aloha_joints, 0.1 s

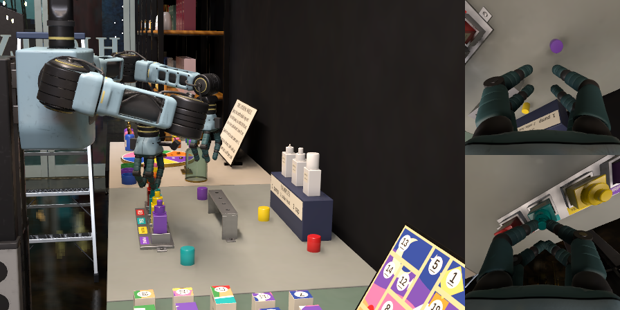R joints 75 -4 -94 104 -106 91 45, 267 111 113, 1 0 -100, -46 -89 0, 7, tips 19 -12 130, 19 12 131, -19 9 129, -19 -1 128. L joints 93 66 -100 108 -91 83 94, 452 296 150, 0 0 -100, 62 79 0, 28, tips 19 22 131, 19 -22 131, -19 -22 131, -19 22 131. Torso joints 800. Base. Camera 177 -1595 523, 18 96 -19, 98 -18 2
[1.631, 1.153, -1.753, 1.889, -1.586, 1.441, 1.640, 0.25, 0.019, 0.022, 0.131, 0.019, -0.022, 0.131, -0.019, -0.022, 0.131, -0.019, 0.022, 0.131, 1.309, -0.068, -1.635, 1.814, -1.845, 1.589, 0.791, 0.07, 0.019, -0.012, 0.130, 0.019, 0.012, 0.131, -0.019, 0.009, 0.129, -0.019, -0.001, 0.128, 0.800, 0.000, 0.000, 0.000]

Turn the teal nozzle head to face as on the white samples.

[1.630, 1.153, -1.753, 1.889, -1.586, 1.441, 1.640, 0.25, 0.019, 0.022, 0.131, 0.019, -0.022, 0.130, -0.019, -0.022, 0.131, -0.019, 0.022, 0.131, 1.298, -0.075, -1.625, 1.798, -1.851, 1.601, 0.928, 0.00, 0.019, 0.005, 0.122, 0.019, -0.016, 0.115, -0.019, -0.013, 0.117, -0.019, 0.019, 0.115, 0.800, 0.000, 0.000, 0.000]
